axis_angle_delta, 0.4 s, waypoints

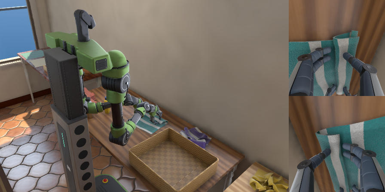R 551 -78 833, 38 0 -92, -92 0 -38, 30, tips 0 -24 145, 12 23 146, -12 23 147. L 524 85 832, 37 0 -93, 93 0 37, 30, tips 0 24 145, 12 -23 147, -12 -23 146. Base. Camera -564 -1196 1920, 57 66 -48, 76 -65 1

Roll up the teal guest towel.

right position: 2.8 0.0 -0.1; rotation: 0.01 -1.00 0.00 4.6; gripper: 2.9; thumb: 0.0 0.0 0.0; index: 0.0 0.0 0.0; middle: 0.0 0.0 0.0
left position: 3.1 -0.1 -0.2; rotation: 0.05 -1.00 -0.01 4.8; gripper: 3.0; thumb: 0.0 0.0 0.0; index: 0.0 0.0 0.0; middle: 0.0 0.0 0.0
base: 0.0 0.0 0.0
